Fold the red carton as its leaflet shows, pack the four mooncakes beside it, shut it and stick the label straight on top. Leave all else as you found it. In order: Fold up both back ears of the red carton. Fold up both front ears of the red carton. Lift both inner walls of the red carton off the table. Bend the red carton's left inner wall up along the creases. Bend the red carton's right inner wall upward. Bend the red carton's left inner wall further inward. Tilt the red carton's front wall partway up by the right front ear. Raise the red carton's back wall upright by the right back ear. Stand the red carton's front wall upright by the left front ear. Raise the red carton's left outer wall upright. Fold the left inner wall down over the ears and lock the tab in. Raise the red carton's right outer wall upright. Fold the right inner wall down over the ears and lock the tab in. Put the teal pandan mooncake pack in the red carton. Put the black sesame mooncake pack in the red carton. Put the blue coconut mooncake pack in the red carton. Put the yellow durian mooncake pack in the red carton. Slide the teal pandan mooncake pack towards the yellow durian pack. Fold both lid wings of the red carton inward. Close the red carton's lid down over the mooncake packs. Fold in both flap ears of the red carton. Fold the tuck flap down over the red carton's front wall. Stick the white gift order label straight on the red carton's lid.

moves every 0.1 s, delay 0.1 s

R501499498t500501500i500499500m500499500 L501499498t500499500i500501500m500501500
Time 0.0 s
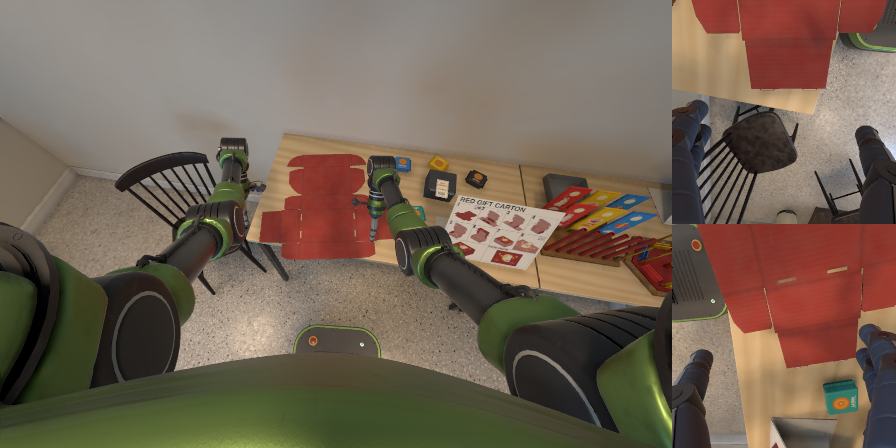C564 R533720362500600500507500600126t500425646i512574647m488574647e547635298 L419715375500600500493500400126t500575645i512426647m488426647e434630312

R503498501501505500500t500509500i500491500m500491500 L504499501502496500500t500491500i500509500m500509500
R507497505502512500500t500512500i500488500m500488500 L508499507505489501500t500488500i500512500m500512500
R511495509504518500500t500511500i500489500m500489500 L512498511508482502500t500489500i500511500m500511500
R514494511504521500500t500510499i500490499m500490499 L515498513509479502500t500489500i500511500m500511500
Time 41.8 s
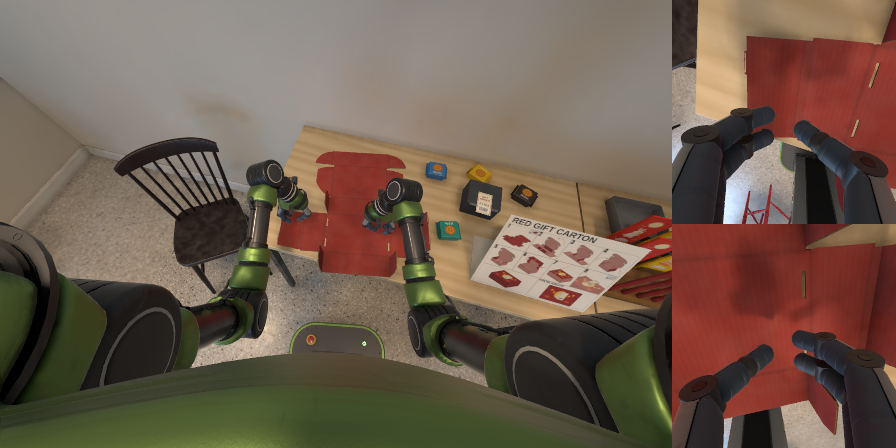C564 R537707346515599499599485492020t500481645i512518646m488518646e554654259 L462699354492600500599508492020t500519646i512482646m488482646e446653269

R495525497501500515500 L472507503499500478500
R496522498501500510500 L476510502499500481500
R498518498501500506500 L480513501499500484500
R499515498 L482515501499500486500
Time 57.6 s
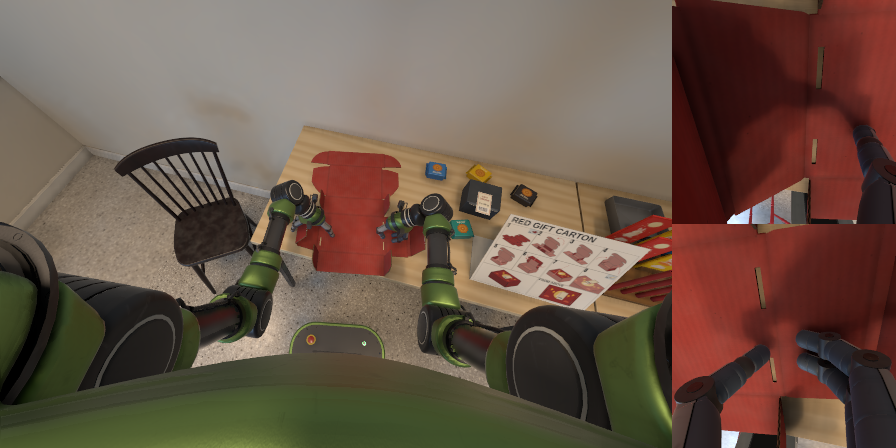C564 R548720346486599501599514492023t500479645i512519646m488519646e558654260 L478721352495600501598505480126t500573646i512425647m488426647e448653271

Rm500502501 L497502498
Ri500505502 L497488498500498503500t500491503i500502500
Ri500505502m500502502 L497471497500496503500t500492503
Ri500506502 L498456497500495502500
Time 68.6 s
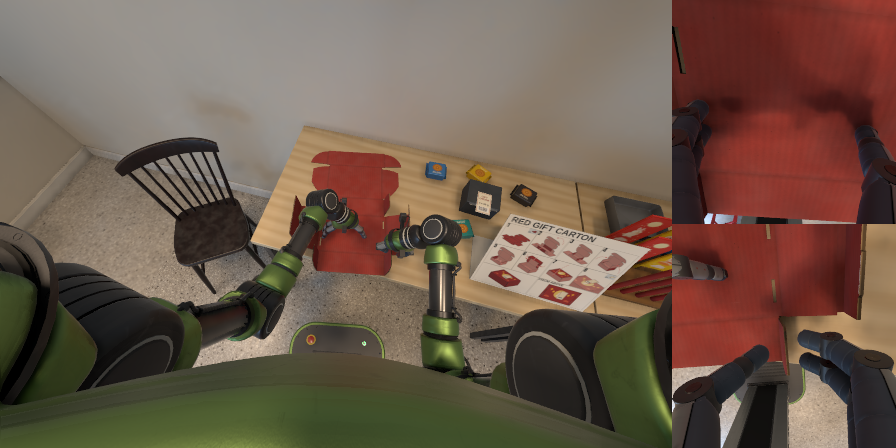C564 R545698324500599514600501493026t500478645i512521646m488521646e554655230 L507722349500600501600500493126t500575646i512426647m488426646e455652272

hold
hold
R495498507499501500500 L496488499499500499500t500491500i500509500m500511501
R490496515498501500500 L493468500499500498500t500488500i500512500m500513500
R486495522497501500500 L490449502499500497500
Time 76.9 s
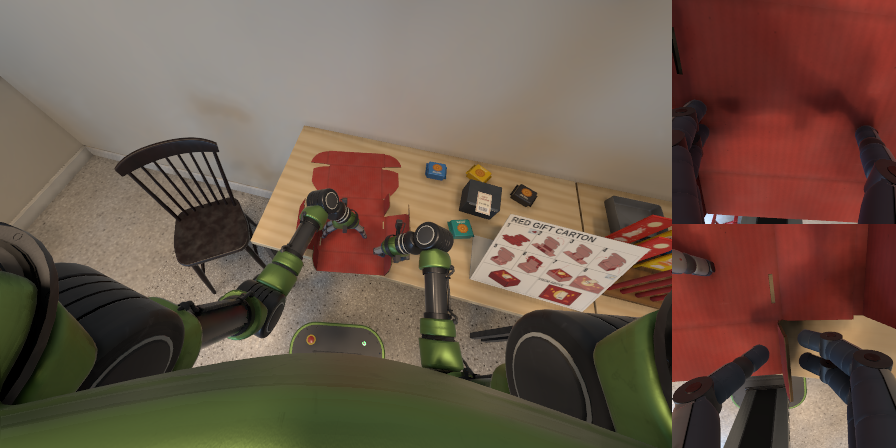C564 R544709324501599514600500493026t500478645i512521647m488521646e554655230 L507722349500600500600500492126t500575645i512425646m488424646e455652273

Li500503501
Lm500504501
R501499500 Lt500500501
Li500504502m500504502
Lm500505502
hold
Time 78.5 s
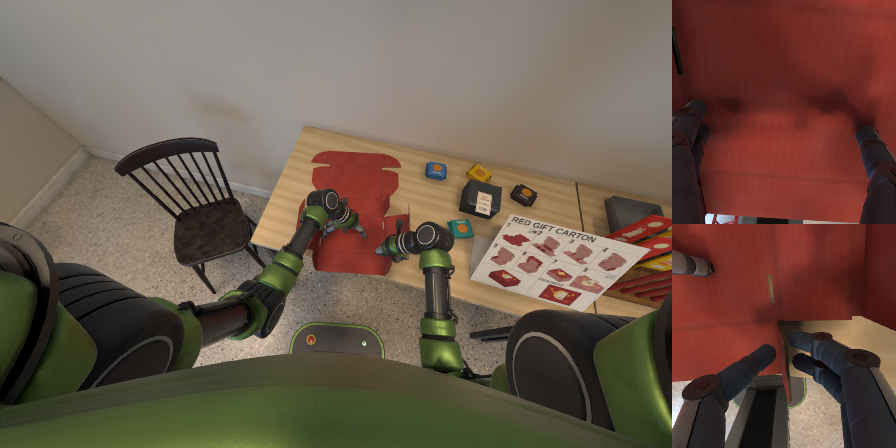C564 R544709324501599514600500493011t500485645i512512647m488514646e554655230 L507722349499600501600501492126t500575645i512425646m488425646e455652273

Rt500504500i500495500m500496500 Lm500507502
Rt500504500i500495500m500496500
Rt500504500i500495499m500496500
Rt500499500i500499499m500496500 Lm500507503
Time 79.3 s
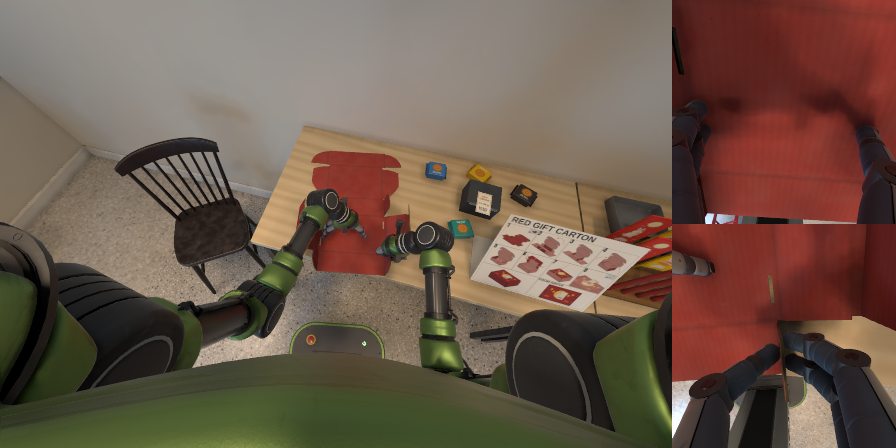C564 R545709324501599514600500493001t500489645i512507646m488506647e554655230 L507722349500600500600500492126t500576646i512426646m488426647e455652273

R499500505i500487495m500490495
R498499512501500500500i500487494 Lt500497501
R497499520502500500500
R498500525 Lt500497500
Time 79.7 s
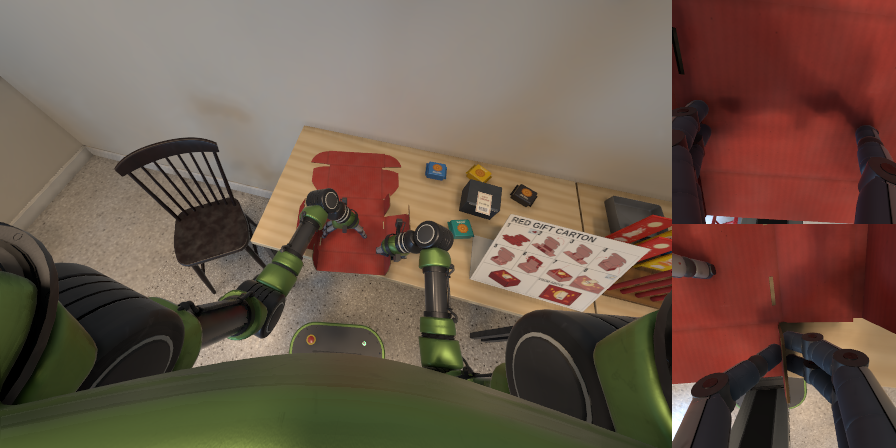C564 R544709326501599514600500492000t500491644i512506647m488506645e554655231 L507722349500600500600500492126t500576646i512426646m488426647e455652273

R498503527503500500500 Lm500507502
R498506527 Lm500508502
R498510526503500500500
R499514525503500500500 Lm500508503
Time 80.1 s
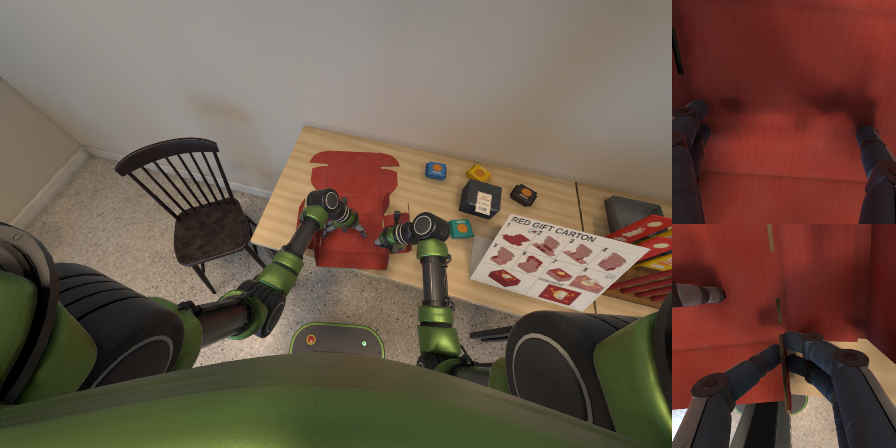C564 R543709333501599516600500493000t500492644i512507647m488507645e555655237 L507722349499600501600501493126t500576645i512426646m488425646e455652273

R500517522503500500500 Lt500497502
R501520520503500500500t500512494i500486493m500488495 L499508497499501499500
R501523516
R501525513502500500500 Lt500496502
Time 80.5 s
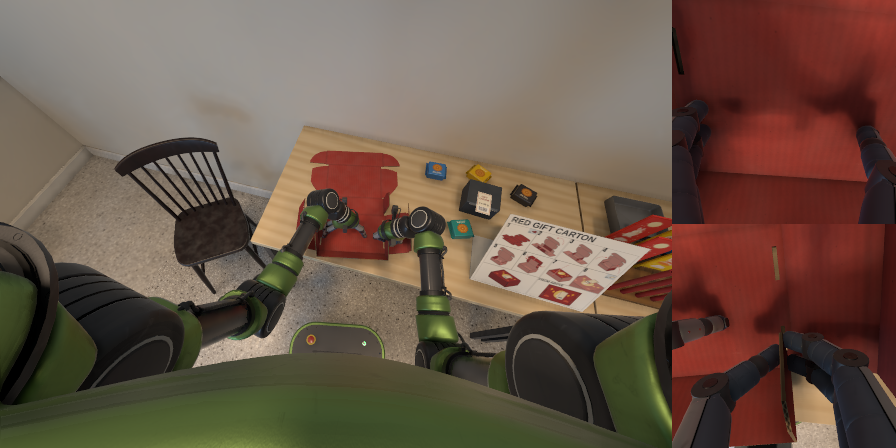C564 R543713340501598518600500493000t500492644i512507647m488508645e555655243 L507722349500600501600501493126t500576645i512426646m488426646e455652273

R500522509502501500500
R500515505
Li500506503
hold
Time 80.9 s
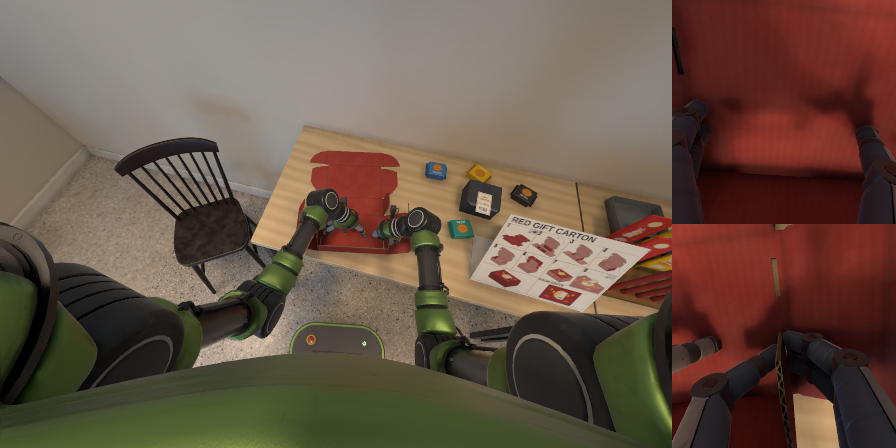C564 R544719344502598520600500492000t500492643i512506647m488507645e555655246 L507722349500600501600500493126t500576645i512426646m488426646e455652273

hold
R500500500500500500500 Lm500509503
hold
Rt500512496i500485493
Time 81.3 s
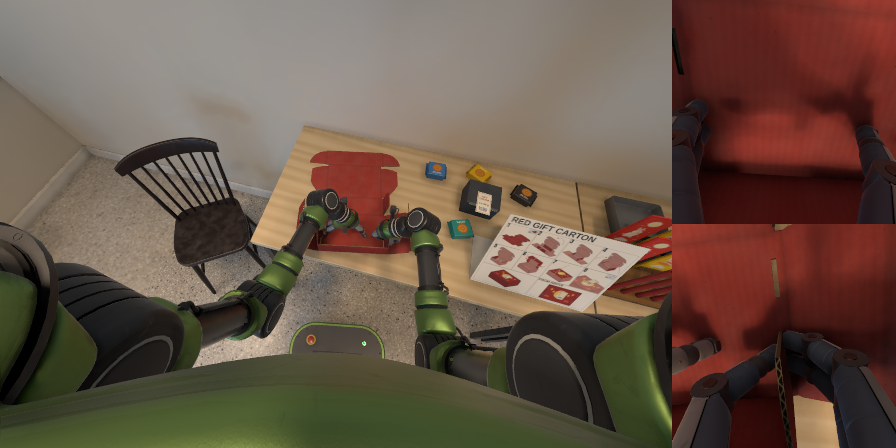C564 R544719344502598520600500492000t500492643i512506647m488507645e555655246 L507722349500600501600500493126t500575645i512426647m488426646e455652273

hold
Lm500509504
Rt500508496i500490495m500492497 Lt500496502i500506502
Rt500502499i500498499m500498499
Rt500499500i500501500m500501500
Rt500497500i500502500m500502500
Rt500496500i500503500m500503500 Lt500495501
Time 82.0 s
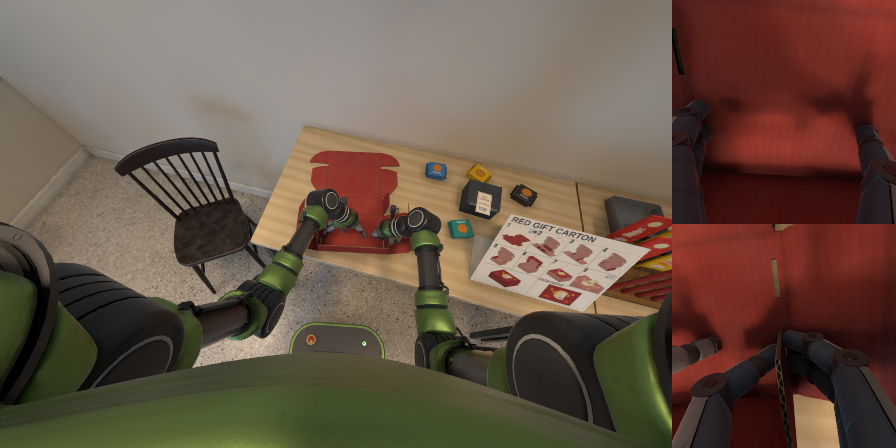C564 R544719344502598520600500492000t500491644i512507647m488509646e555655246 L507722349500600501600500493126t500575646i512426647m488426647e455652273

Rt500494500i500507500m500505500 Lm500508503
Rt500490501i500513500m500510501
hold
Rt500494501m500507501 Li500506502
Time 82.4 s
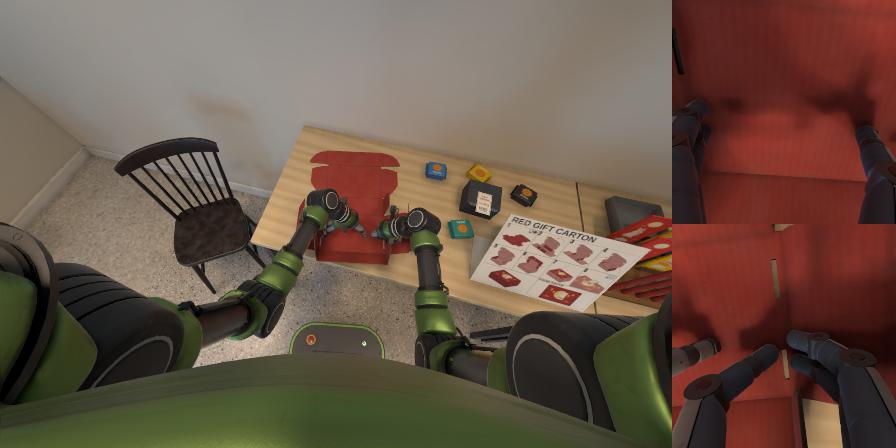C564 R544719344502598520600500492011t500485645i512513647m488513646e555655246 L507722349499600501600501493126t500575645i512426647m488426647e455652272

Ri500503499 Lm500509502
Rm500505500
Rt500499500m500505501
R501498502m500505501
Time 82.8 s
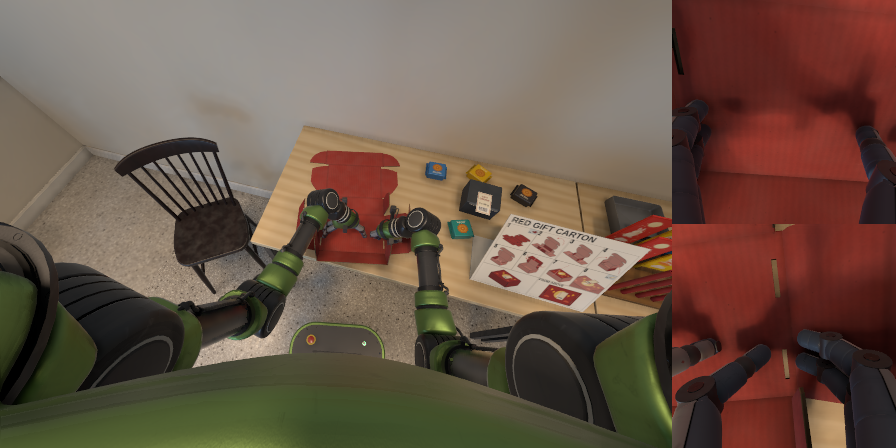C564 R544719344502598520600500492023t500479645i512520646m488518646e555655246 L507722349499600501600501493126t500575645i512426647m488426646e455652272

R505489508498500500500m500505501 Lt500495503i500507502
R508480517495500500500m500505501
R510474526492500501500m500501500
R508477533490500501500m500499500
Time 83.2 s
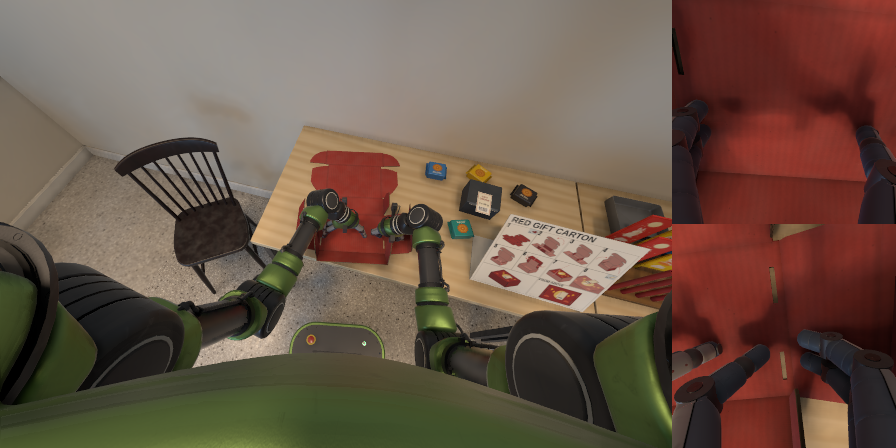C564 R545716346502598518600500492026t500479645i512520646m488522647e555655249 L507722349500600501600500493126t500576645i512426646m488426646e455652273

R506483541489500501500m500498500
R504489546488500501500m500498500 Lm500509504
R503494547490500501500
R502497545493500500500
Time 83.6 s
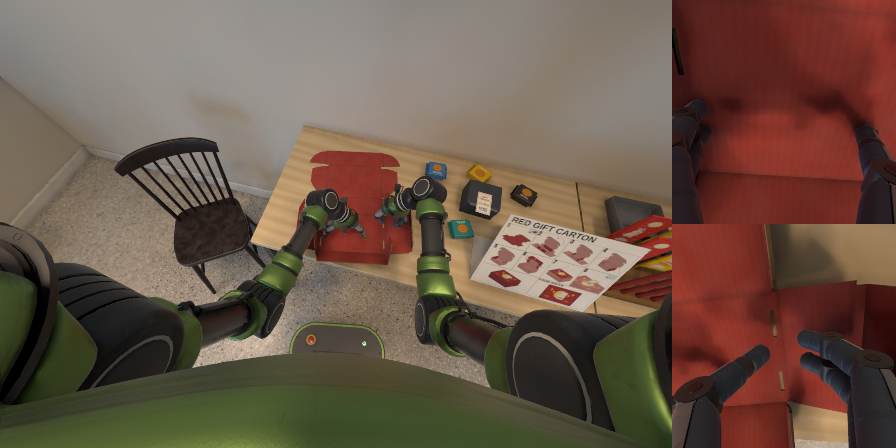C564 R547710359500600506600500492025t500479645i512520646m488521647e557652268 L507722349500600501600500493126t500575646i512426646m488426646e455652272

R502498542497500500500
R502498536
R501499523
Li500506503
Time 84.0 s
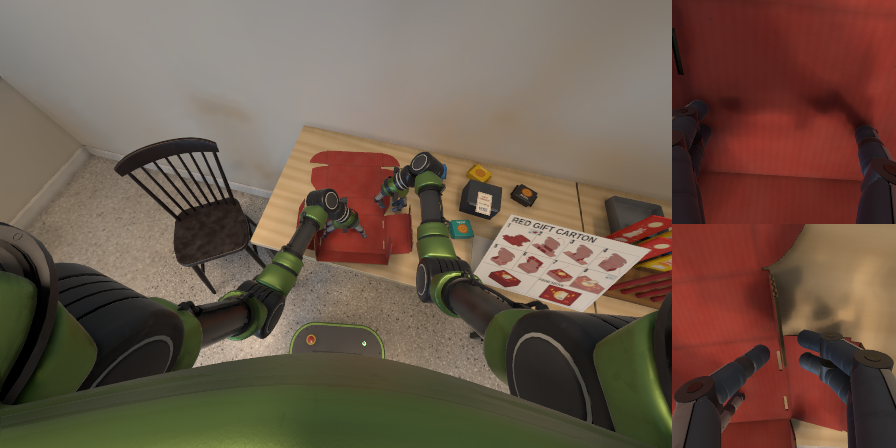C564 R548709373500600499600500492025t500479645i512520646m488521647e559644287 L507722349500600500600500493126t500575646i512426646m488426647e455652272

hold
hold
Lt500495501
hold
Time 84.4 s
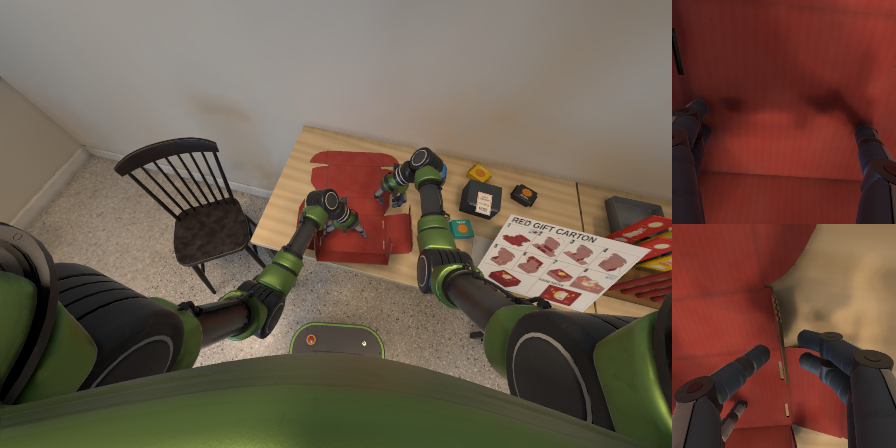C564 R548709376500600500600500492025t500479645i512520646m488521647e559642289 L507722349500600501600500493126t500575646i512426647m488426647e455652272

Rt500505500i500496500m500495500
Lm500510503
Rm500495500 Lt500495502
Rt500505500i500496500m500495500
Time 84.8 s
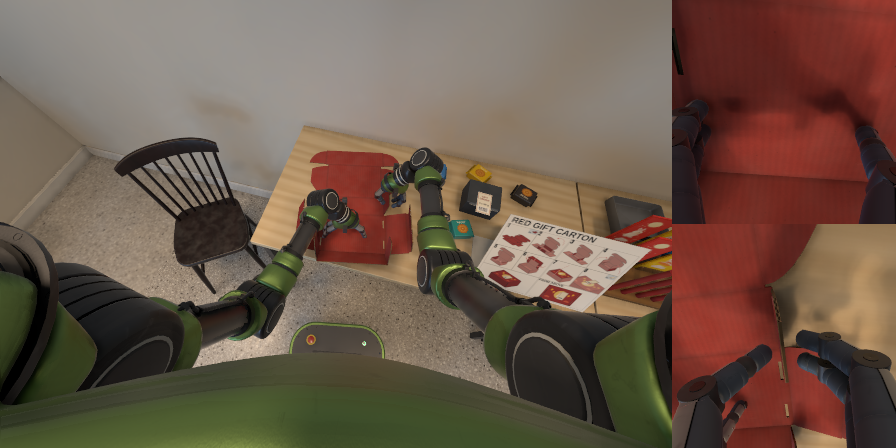C564 R548709376500600500600500492019t500482645i512518646m488518647e559643289 L507722349499600501600501493126t500575645i512426647m488426647e455652272

Rt500505500i500496500m500495500
Rt500505500i500496500m500495500
Rt500505500i500496500m500495500 Lt500495503
Rt500505500i500496500m500495500
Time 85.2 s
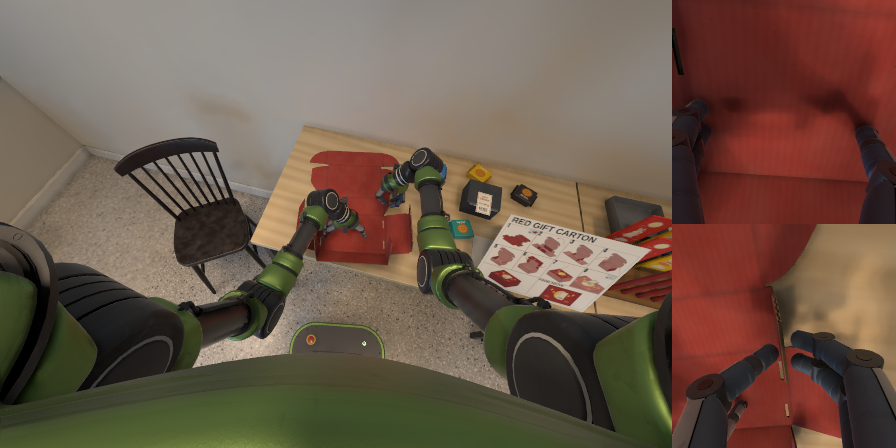C564 R548709376500600500600500492009t500487645i512514646m488513647e559643289 L507722349499600501600501493126t500575645i512426647m488426646e455652272

Rt500505500i500496500m500495500
Rt500505500i500496500m500495500 Li500506502
Rt500499500i500496501m500499500
Ri500496500 Lm500510504
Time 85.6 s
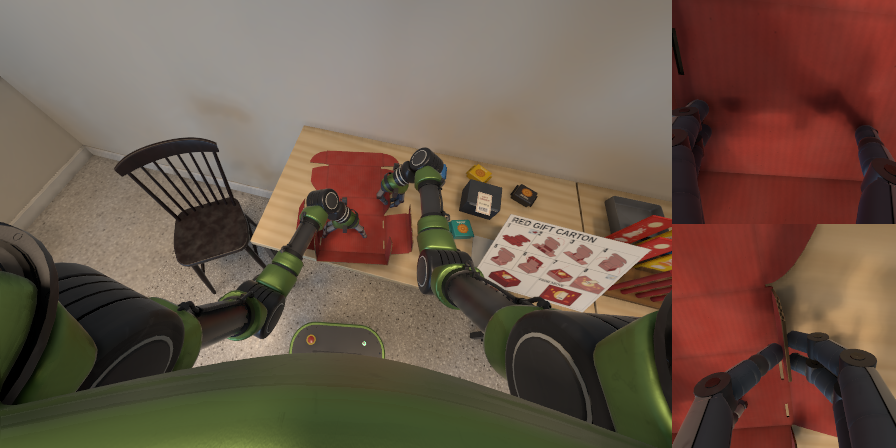C564 R548709376500600500600500492001t500492646i512510646m488509647e559643289 L507722349500600501600500493126t500575646i512426647m488426646e455652272

Rt500504498i500499499m500496498
Rt500511496i500496498m500492497
R500500500t500517493i500492496m500488495
Rt500517492i500489495m500486494
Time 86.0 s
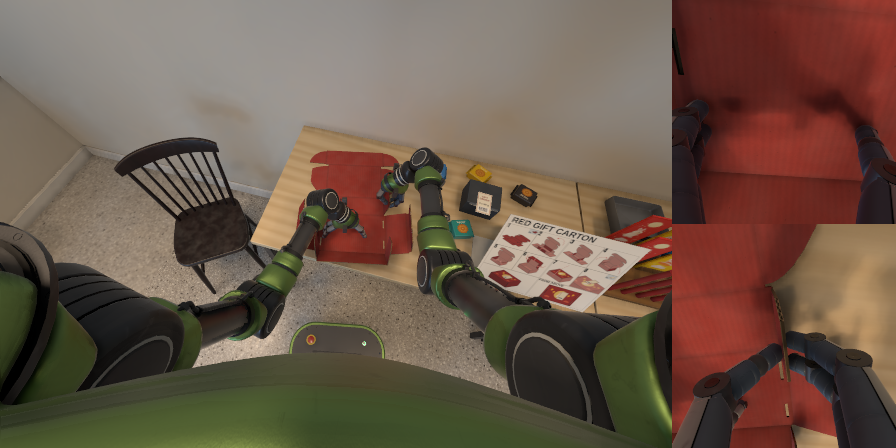C564 R548709376500600500600500492000t500492645i512508647m488508647e559643289 L507722349500600501600500493126t500575646i512426647m488426647e455652272

R500500499502500500500m500485493
R499499494509500499500i500488494
R498498489517500499500
R497498485522500498500 Lt500495501m500510503
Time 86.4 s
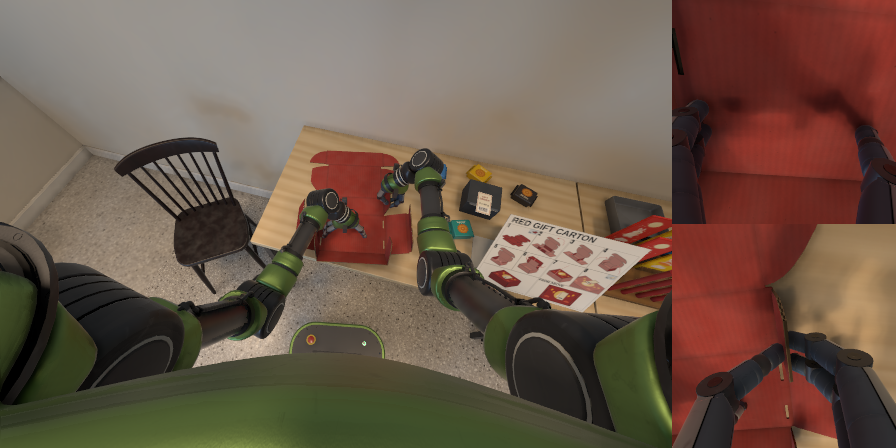C564 R548709376500600503600500492000t500494645i512508646m488508647e559644287 L507722349500600500600500493126t500575646i512426647m488426647e455652272

R496498483523500498500
R496499483523500498500
R496500482521500499500 Li500506501
R496501479515500499500
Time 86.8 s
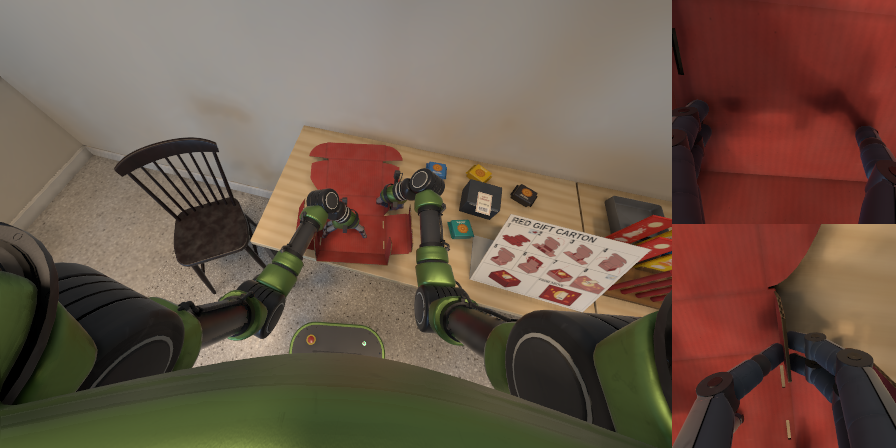C564 R547708372502596529600500492000t500494645i512508646m488508647e557652269 L507722349499600501600501493126t500575645i512426647m488426647e455652272

R495503475509500499500
R494506473 Lt500494503i500505502
R494510472
R495515473
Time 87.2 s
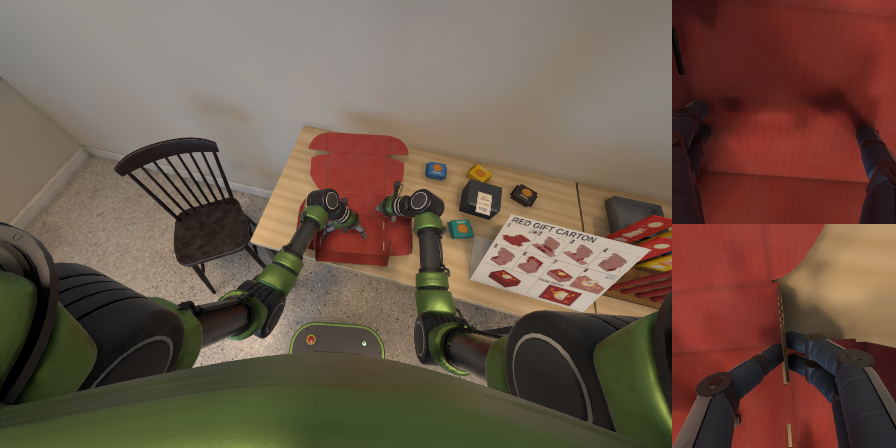C564 R546708366504590542600500492000t500494645i512508646m488508647e556655255 L507722349499600500600501492126t500575645i512427646m488426646e455652272

R496519474
R497523477
R498525480 Li500505503
R499525485
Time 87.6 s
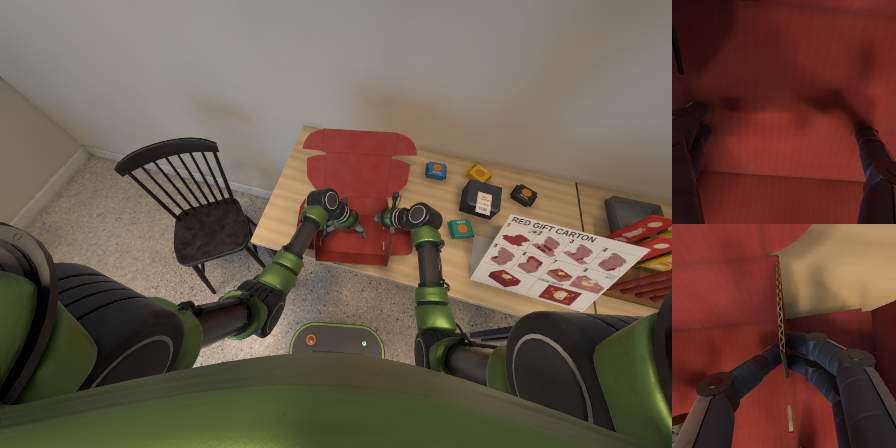C564 R545712358504590543600500492000t500494645i512508645m488508647e555655247 L507722349500600500600500492126t500575645i512427646m488426646e455652273

R500523489
R501521493 Li500505502
R501518495
hold
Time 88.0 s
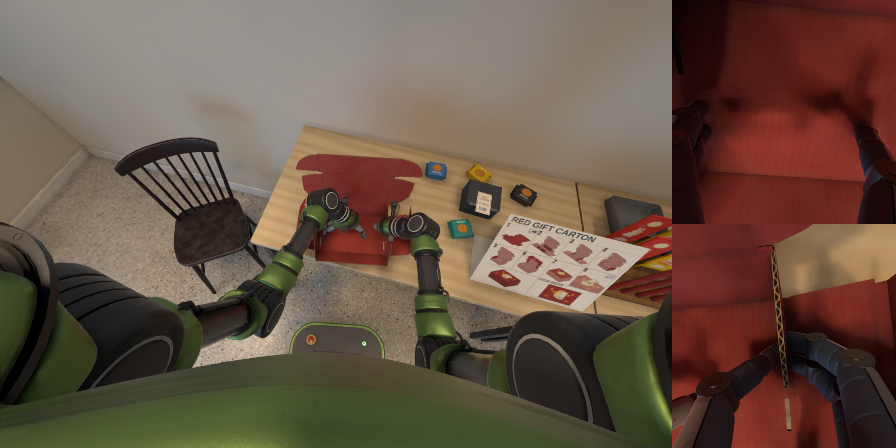C564 R545719354504590543600500492000t500494645i512508645m488509647e555655244 L507722349500600501600500492126t500575645i512426647m488426647e455652273

R500512497i500489496
hold
hold
Li500504502m500509504
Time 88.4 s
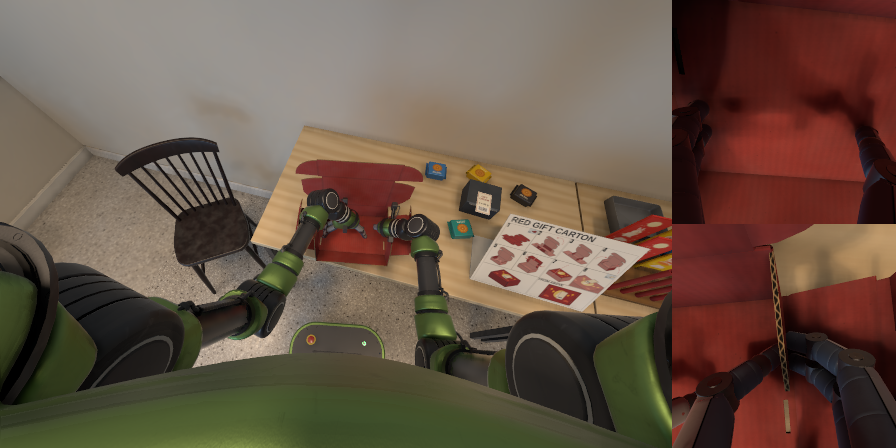C564 R545719355504590544600500492000t500494645i512508645m488508647e555656244 L507722349500600501600501492126t500575645i512427647m488426647e455652273

L498501498t500490501i500509500m500511501
L497487498t500487500i500512499m500513500
L496473498500499499500m500511499
L496461498503500499500t500489499i500510499m500509499
L494457495505500499500t500489500i500511500m500510500
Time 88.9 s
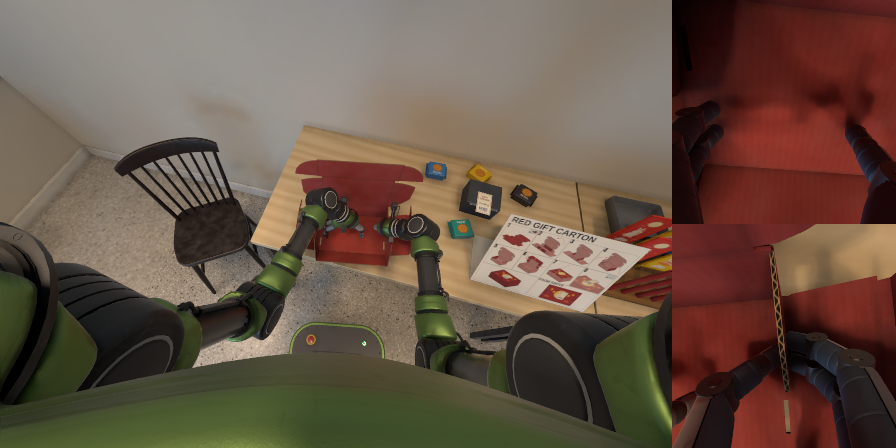C564 R545719354504590543600500492000t500494644i512508645m488508647e555655244 L506718348500600500600500492109t500564646i512438647m488438647e454652271

L493457493506500500500t500488500i500512500m500512500
L491460492507500500500t500488500i500513500m500512500
L490463492507500500500t500489500i500512500m500511500
L488470491507500499500t500488500i500512500m500512500
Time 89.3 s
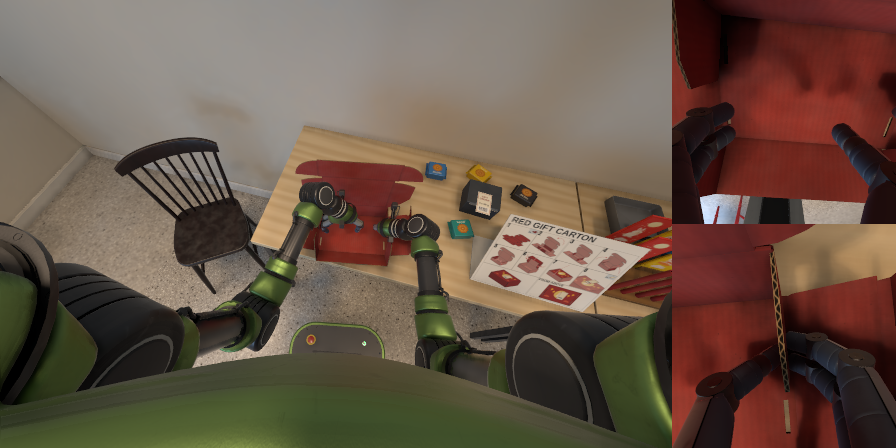C564 R545719354504590544600500492000t500494644i512508645m488508647e555655244 L504703347501600507600500492084t500551646i512450646m488450647e452654266

L486478491507500499500t500488500i500512500m500512500
L485487491506500500500t500488500i500512500m500512500
L484496491506500500500t500488500i500512500m500512500
L483501491505500500500t500492500i500507500m500508500
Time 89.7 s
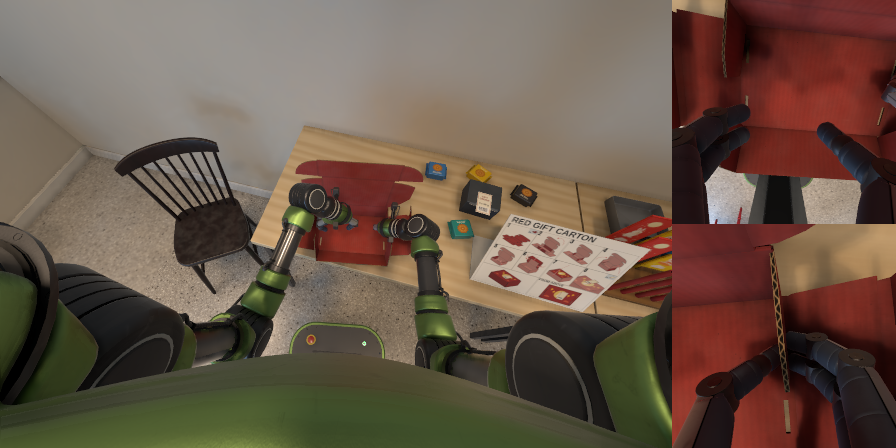C564 R545719354504590544600500492000t500494644i512508645m488508647e555655244 L500695344502599516600499492057t500537646i512464647m488463647e449655258

L483503491505500500500t500494499m500504499
L483503491505500500500t500497500i500503500m500503500
L483504490505500500500t500497499
L482504491506500500500t500493498i500506499m500506499
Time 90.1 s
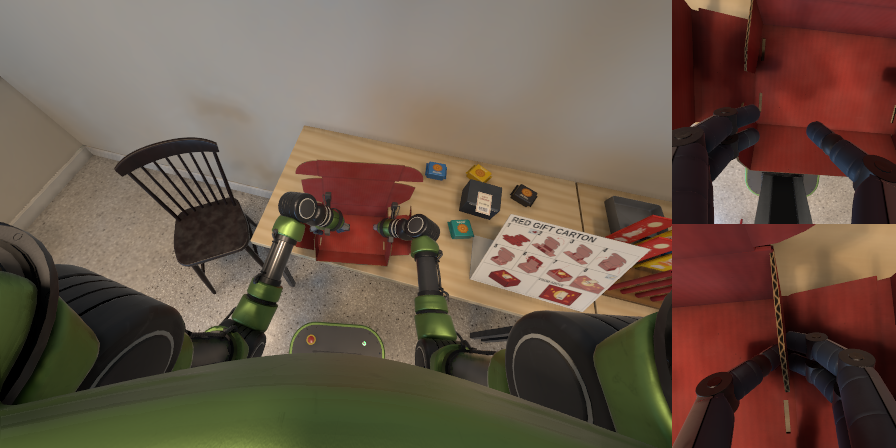C564 R545719354504590544600500492000t500494644i512508645m488508647e555655244 L494695341502598522600500492041t500529645i512471647m488471646e445655251

L482504491506500500500t500499500i500501500m500501500
L482504491505500500500t500495499i500504499m500504499
L483504491505500500500t500502501i500499500m500499500
L485506492505500500500t500497500i500503500m500503500
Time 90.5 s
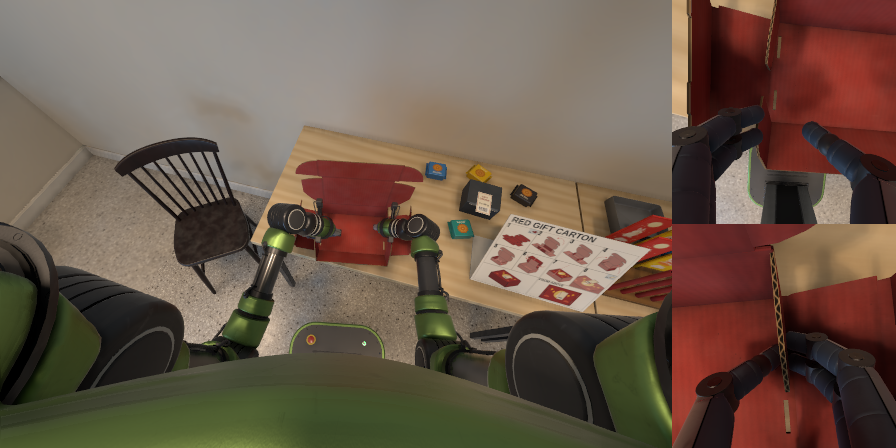C564 R545719354504590544600500492000t500494644i512508645m488508647e555655244 L487696338502596528600500492034t500525645i512474646m488474646e443655242

L487509495504500500500t500502501i500500501m500500501
L490514498503500500500t500502501
L495519502
L498524505
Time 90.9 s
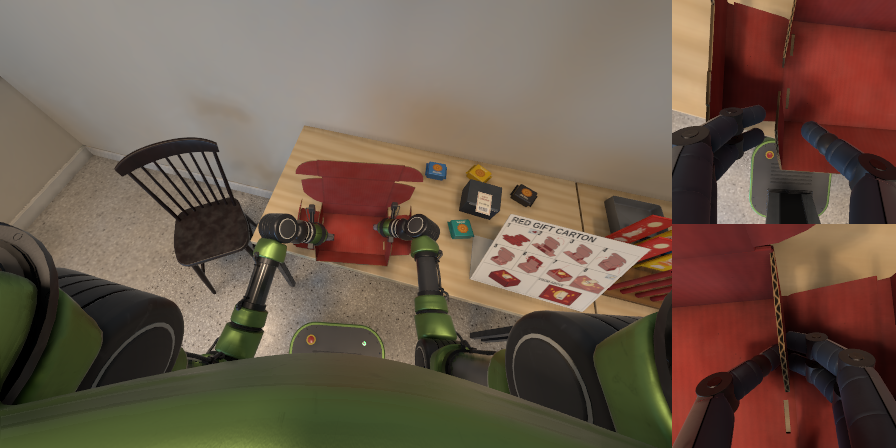C564 R545719354504590544600500492000t500494644i512508645m488508647e555655244 L483699336503594533600500492033t500525645i512475647m488475647e441654236

L500526508
L500523507
hold
hold
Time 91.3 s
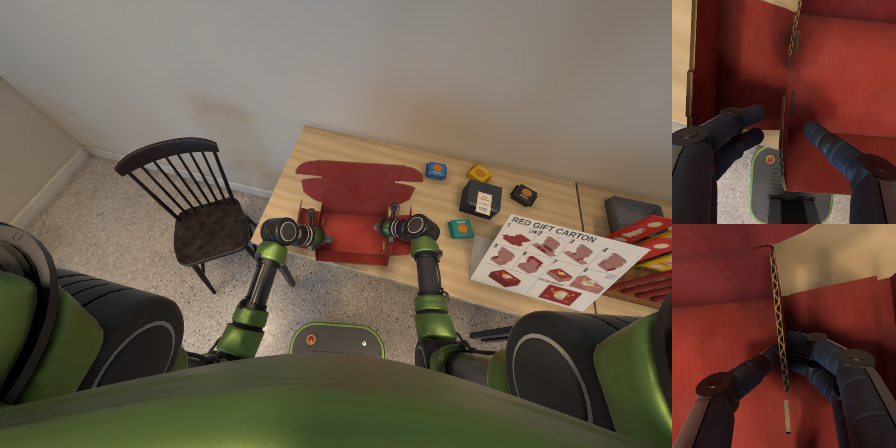C564 R545719354504590544600500492000t500494644i512508645m488508647e555655244 L482707338502594534600500492035t500526646i512475647m488474647e442655237

L501501500
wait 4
L501501501
hold
hold
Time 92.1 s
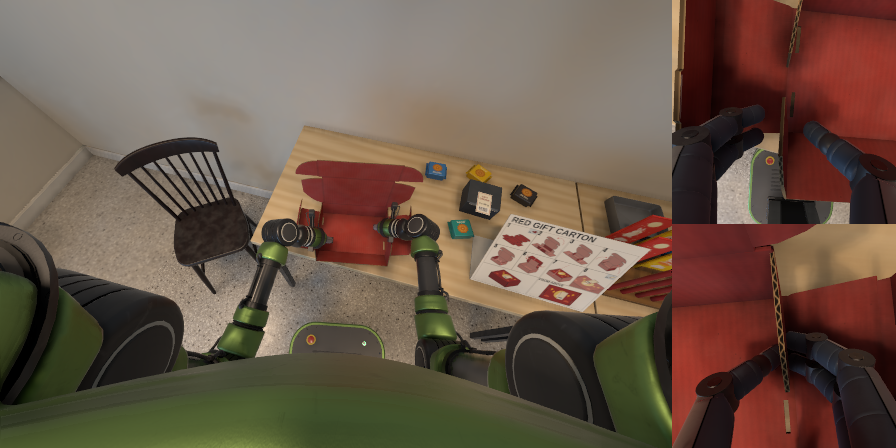C564 R545719354504590544600500492000t500494644i512508645m488508647e555655244 L482709338502594534600500492035t500526646i512475647m488474647e442655237

hold
Lt500495500i500505500m500505500
Rt500514493i500490496m500486494 Li500506500m500506500
Rt500513494i500491497m500487495 Lt500495500
Lt500495500i500506500m500506500
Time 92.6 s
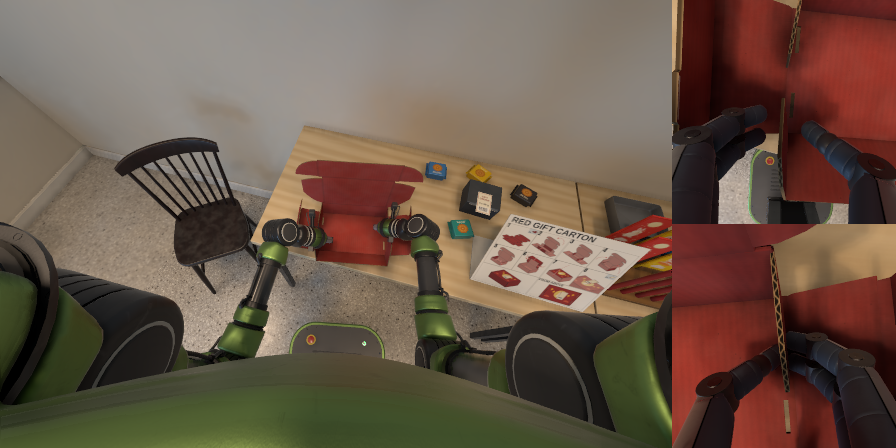C564 R545719354504590544600500492000t500494644i512508645m488508647e555655244 L482709338503594534600500492028t500523646i512478647m488478647e442655237

Lt500495500i500506500m500506500
Rt500512494 Lt500495500i500506500m500506500
Lt500495500i500506500m500506500
Lt500495500i500506500m500506500
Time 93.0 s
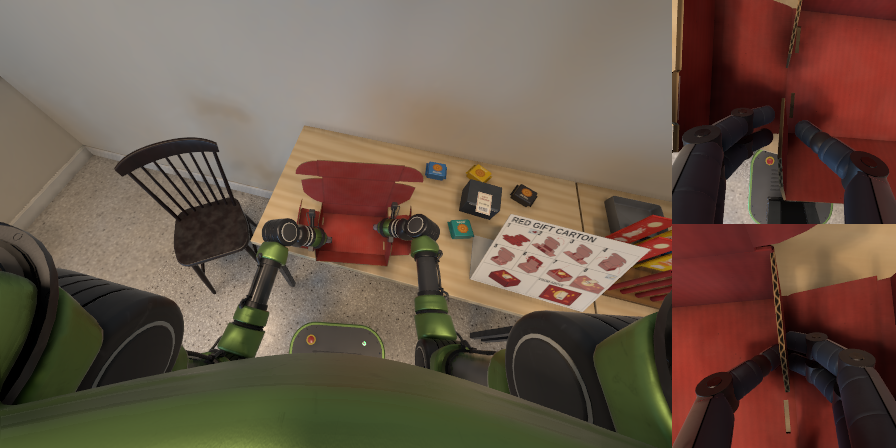C564 R545719354504590544600499492000t500494644i512508645m488508647e555655244 L482709338503594534600500492016t500518646i512484647m488484647e442655237

Lt500495500i500506500m500506500
Lt500495500i500506500m500506500
Lt500495500i500506500m500506500
Lt500495500i500505500m500506500
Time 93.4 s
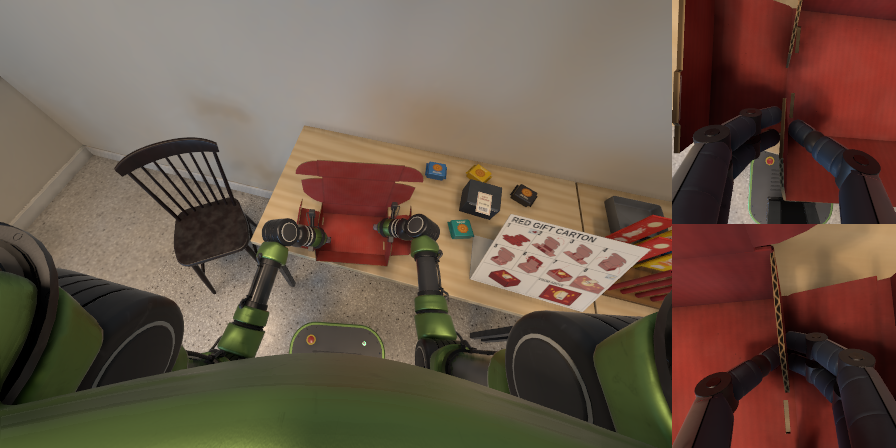C564 R545719354504590543600499492000t500494644i512508645m488508647e555655244 L482709338503594534600500492004t500512646i512491647m488490647e442655237

Lt500498499i500503499m500502499
Lt500493496i500506496m500504497
Lt500489494i500510495m500507496
Lt500487494i500511495m500508496
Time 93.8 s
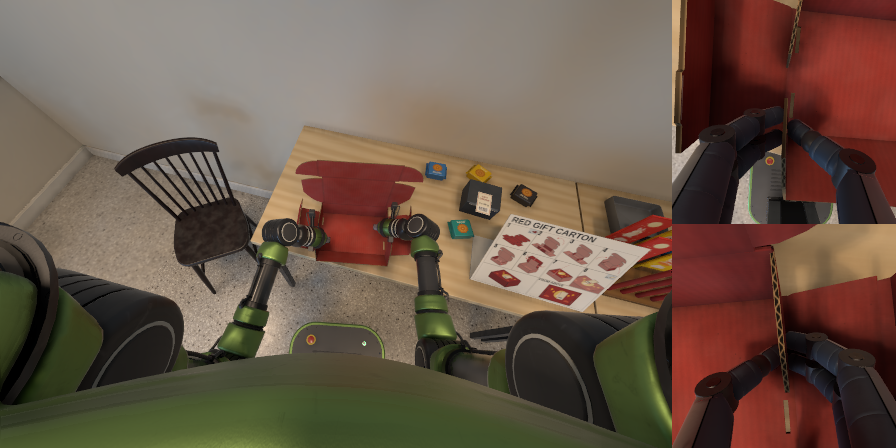C564 R545719354504590543600499492000t500494644i512508645m488508647e555655244 L482709338503594534600500492000t500510646i512493647m488494647e442655237

L501501502
L503504509495500500500
L505509518490500500500i500511495
L506514524485500501500
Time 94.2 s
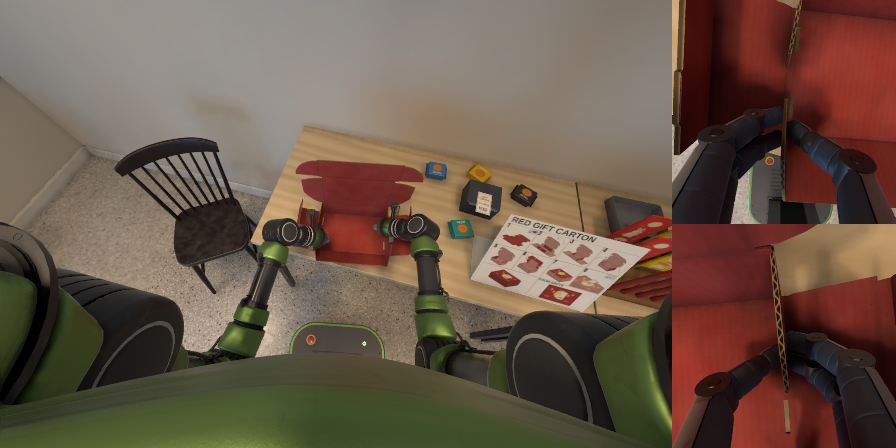C564 R545719354504590543600499492000t500494644i512508645m488508647e555655244 L482709339502594533600500492000t500509645i512493647m488495646e442655239

R500511497499500501500 L506518524484500501500
R500511497501500501500 L505521521485500502500
R500511496505500500500 L503522517488500501500
R499511495510500500500 L502518512492500501500
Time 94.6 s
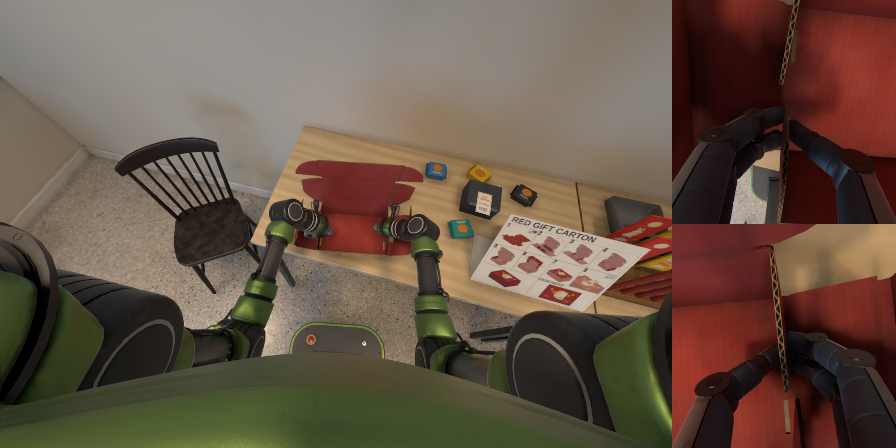C564 R545719354504590544600500492000t500494644i512508645m488508647e555655243 L484714346502599516600500492000t500508644i512493647m488494646e446655255

R499511494514500499500 L500512507
R499511494517500499500
R499511494519500499500
R499511493520500500500 L500503501
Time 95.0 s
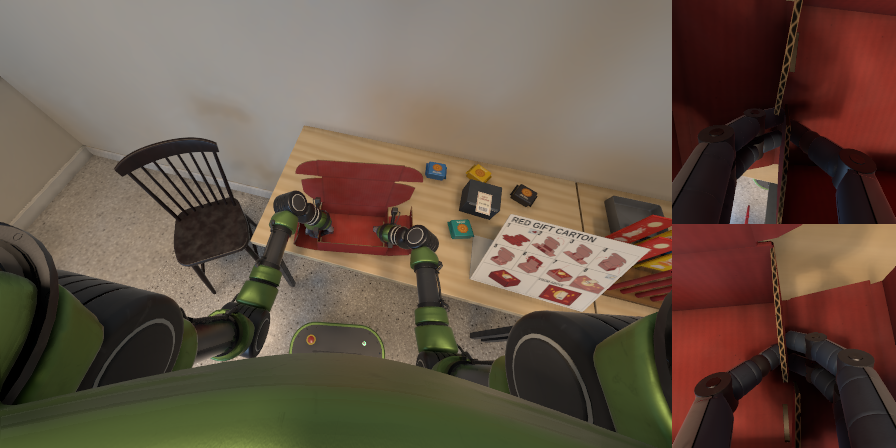C564 R545719354505582558600499492000t500493644i512508646m488508646e555655237 L485718349501600508600500492000t500508644i512493647m488493646e448655262

R499510493519500500500
R499510494513500500500
hold
hold
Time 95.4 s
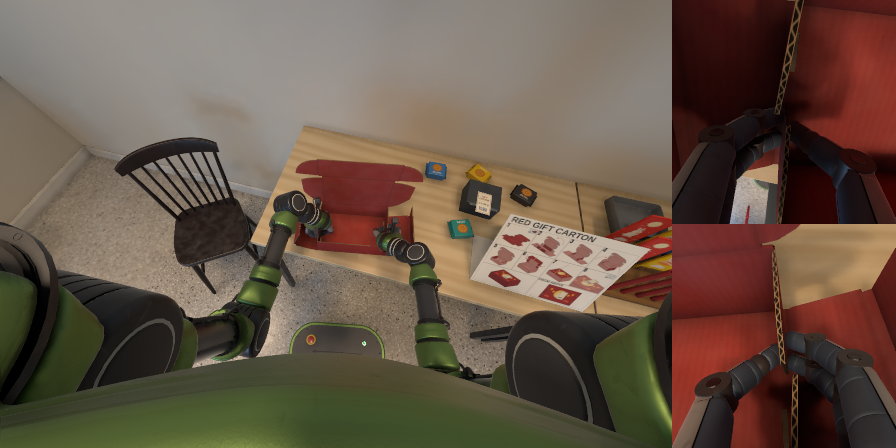C564 R545719353506568573600500492000t500493645i512508646m488508646e554655230 L485718349501600509600500492000t500508644i512493647m488493646e448655262

hold
hold
L504503499t500495498i500506497m500505498
L507502499t500500499i500501500m500501500
L509502499t500502500i500498500m500499500
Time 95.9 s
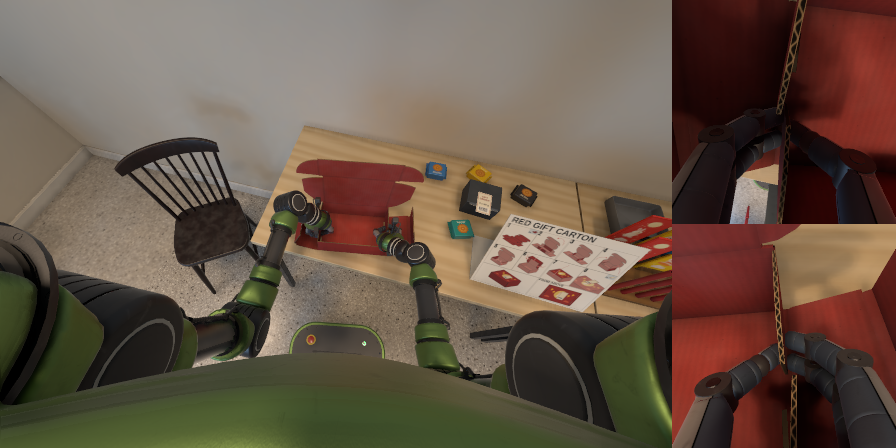C564 R546719353506569572600500492000t500493645i512508646m488507646e554655230 L485718349501600509600500492000t500508644i512493647m488493646e448655262

L509500499t500503500i500497500m500498500
L508488501500499499500t500503500i500495500m500497499
L507474503501499497500t500508500i500490500m500492499
L506462506501500496500t500517500i500483500m500482499
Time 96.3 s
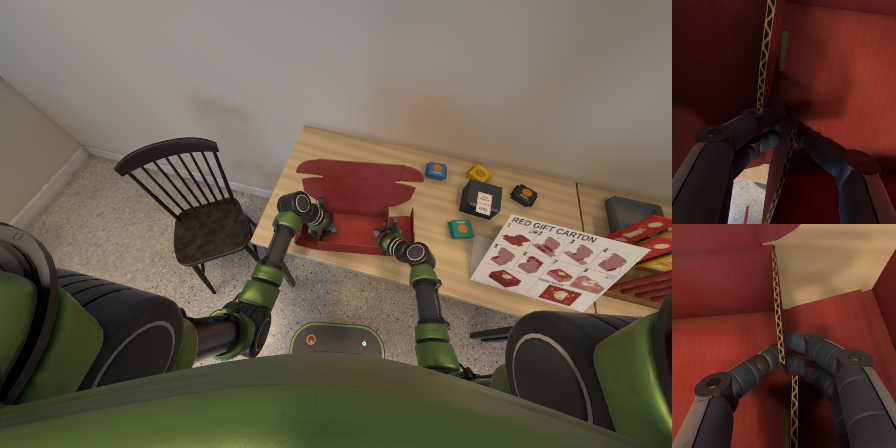C564 R546719353506569572600500492000t500493645i512508646m488507646e554655229 L488718348501600509600500492004t500512645i512491647m488489647e448655262

L505458506501500496500t500524501i500478500m500473500
L503455507500500495500t500527501i500475500m500473500
L499454507500500494500t500528501i500471500m500473501
L492455508500500493500t500528500i500470500m500474500
